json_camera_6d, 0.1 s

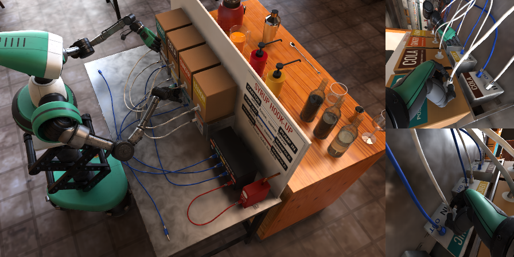R -65 -158 1715, 72 33 61, -34 -59 73, 2, tips 16 35 107, 18 59 108, 6 45 62, -10 44 56, -22 42 51. L -186 -454 1759, 65 23 73, -36 -75 55, 3, tips 18 -34 107, 18 -59 107, 6 -45 62, -10 -43 56, -22 -42 51. Base. Camera 2192, 0 -56 -83
{"right": {"position": [-0.065, -0.158, 1.715], "rotation": [-0.601, 0.736, 0.311, -0.342, -0.589, 0.733], "gripper": 0.002, "thumb": [0.016, 0.035, 0.107], "index": [0.018, 0.059, 0.108], "middle": [0.006, 0.045, 0.062], "ring": [-0.010, 0.044, 0.056], "little": [-0.022, 0.042, 0.051]}, "left": {"position": [-0.186, -0.454, 1.759], "rotation": [-0.673, 0.618, 0.407, -0.358, -0.753, 0.552], "gripper": 0.003, "thumb": [0.018, -0.034, 0.107], "index": [0.018, -0.059, 0.107], "middle": [0.006, -0.045, 0.062], "ring": [-0.010, -0.043, 0.056], "little": [-0.022, -0.042, 0.051]}, "base": [0.000, 0.000, 0.000]}

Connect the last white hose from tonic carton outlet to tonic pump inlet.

{"right": {"position": [-0.063, -0.158, 1.714], "rotation": [-0.603, 0.734, 0.312, -0.337, -0.589, 0.735], "gripper": 0.004, "thumb": [0.017, 0.033, 0.107], "index": [0.019, 0.060, 0.108], "middle": [0.006, 0.045, 0.062], "ring": [-0.011, 0.044, 0.055], "little": [-0.022, 0.042, 0.051]}, "left": {"position": [-0.186, -0.454, 1.760], "rotation": [-0.672, 0.619, 0.406, -0.359, -0.753, 0.552], "gripper": 0.004, "thumb": [0.018, -0.033, 0.107], "index": [0.018, -0.060, 0.107], "middle": [0.006, -0.045, 0.062], "ring": [-0.010, -0.044, 0.055], "little": [-0.022, -0.042, 0.051]}, "base": [0.000, 0.000, 0.000]}
